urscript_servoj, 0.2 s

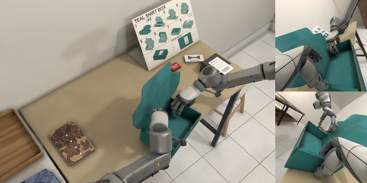R joints 55 52 -88 74 -14 40 66, 628 -137 39, 6 40 -92, 7 91 40, 32, tips 12 11 136, 24 56 133, 6 61 134, -11 64 131. L joints 68 53 -97 121 5 -41 82, 586 34 132, 22 -15 -96, -70 66 -26, 80, tips 10 -1 134, 25 -97 135, 6 -98 135, -11 -98 132. Torso joints 761. Base. Camera 151 530 1148, 49 -41 -77, -64 -77 1
servoj([0.9523, 0.9053, -1.5335, 1.2906, -0.2366, 0.6981, 1.1441]) # right
rq_move(177) # right
set_thumb([0.012, 0.011, 0.136]) # right
set_index([0.024, 0.056, 0.133]) # right
set_middle([0.006, 0.061, 0.134]) # right
set_ring([-0.011, 0.064, 0.131]) # right
servoj([1.1900, 0.9281, -1.6907, 2.1035, 0.0853, -0.7188, 1.4352]) # left
rq_move(57) # left
set_thumb([0.010, -0.001, 0.134]) # left
set_index([0.025, -0.097, 0.135]) # left
set_middle([0.006, -0.098, 0.135]) # left
set_ring([-0.011, -0.098, 0.132]) # left
set_torso([0.761])
set_base([0.000, 0.000, 0.0000])

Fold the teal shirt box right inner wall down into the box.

servoj([0.9392, 0.8936, -1.5203, 1.2994, -0.2247, 0.6967, 1.1399]) # right
rq_move(215) # right
set_thumb([0.017, 0.049, 0.131]) # right
servoj([1.1410, 0.9096, -1.6559, 2.0866, 0.0218, -0.7242, 1.4684]) # left
rq_move(94) # left
set_thumb([0.016, -0.035, 0.131]) # left
set_base([0.000, 0.000, 0.0007])
